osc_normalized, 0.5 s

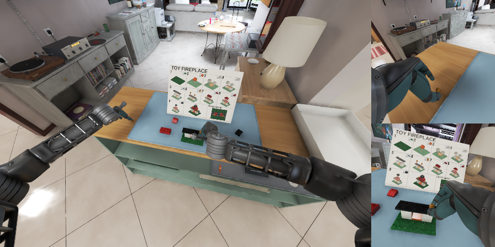R 613 14 75, 24 37 -90, 96 -23 16, 1, tips 18 39 124, 16 64 125, 7 45 62, -10 43 56. L 656 468 54, 37 -23 -90, -51 -86 1, 24, tips 15 -20 124, 15 -73 126, 7 -44 74, -10 -40 66. Base. Camera 234 16 618, 61 13 -78, 21 -98 0

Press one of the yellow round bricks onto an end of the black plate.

[0.006, 0.005, 0.027, 0.000, 0.000, 0.000, 0.93, 0.001, -0.084, 0.030, -0.013, 0.082, 0.019, 0.000, 0.000, 0.000, 0.000, 0.000, 0.000, 0.000, 0.000, 0.000, 0.000, 0.000, 0.000, 0.50, 0.000, 0.000, 0.000, 0.000, 0.000, 0.000, 0.000, 0.000, 0.000, 0.000, 0.000, 0.000, 0.000, 0.000, 0.000]
